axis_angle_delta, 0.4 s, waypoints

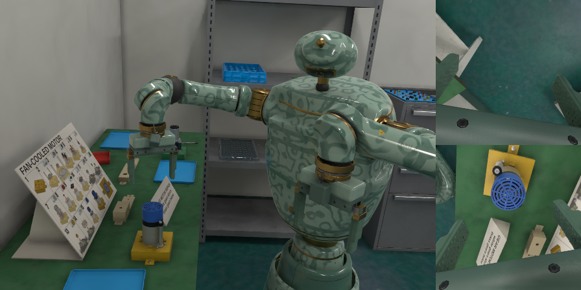R 561 -194 231, 1 -1 -100, 96 -27 1, 100. L 480 287 270, 0 0 -100, 0 100 0, 110. Base. Camera 1084 633 672, -64 -70 -33, -75 66 5

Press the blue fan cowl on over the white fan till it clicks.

right position: 0.1 0.0 1.2; rotation: -0.47 0.86 0.19 0.2
left position: 0.1 0.0 0.0
base: 0.0 0.0 0.0
